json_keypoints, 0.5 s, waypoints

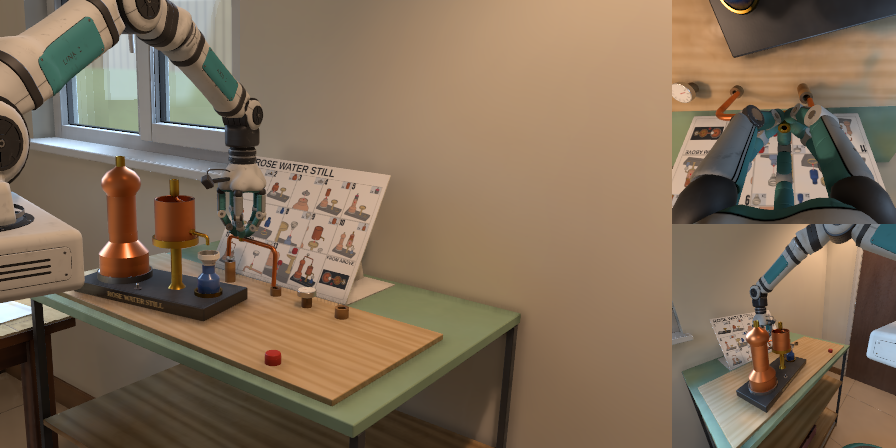R 643 302 139, 0 0 -100, 67 74 0, 10, tips 0 -12 147, 12 -4 146, 8 11 146, -7 11 147, -12 -4 146. Base. Camera -105 -936 492, 62 75 -23, 78 -63 3
{"arm": {"points": [643.2, 302.5, 259.0, 633.1, 291.1, 139.0, 653.2, 313.3, 139.0], "thumb": [0.0, -11.8, 146.6], "index": [12.4, -3.7, 146.2], "middle": [8.4, 11.3, 146.0], "ring": [-7.3, 10.8, 147.0], "little": [-11.6, -4.2, 146.1]}, "base": [0.0, 0.0, 0.000]}

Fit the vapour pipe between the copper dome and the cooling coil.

{"arm": {"points": [620.4, 310.7, 358.8, 613.5, 302.9, 238.8, 627.0, 317.7, 238.8], "thumb": [0.0, -1.3, 141.2], "index": [-0.1, -0.2, 138.7], "middle": [0.8, 0.8, 139.0], "ring": [1.7, -3.3, 137.0], "little": [-0.2, 0.2, 138.7]}, "base": [0.0, -0.3, 0.000]}
